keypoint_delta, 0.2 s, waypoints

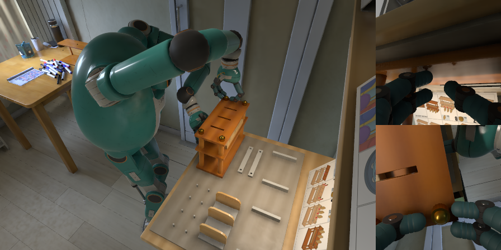R 129 563 791, 0 100 2, -78 -1 63, 24, tips 0 -21 129, 12 21 130, -12 19 130. L 66 710 682, 44 61 -66, 83 0 56, 12, tips 0 15 145, 12 -15 147, -12 -14 147. Base. Camera 753, -3 66 75, 100 5 0

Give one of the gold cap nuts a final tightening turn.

R500488500505501499495501501t500500500i500500500m500500500 L499504499505500503496500497t500500500i500491503m500500500 B500500500
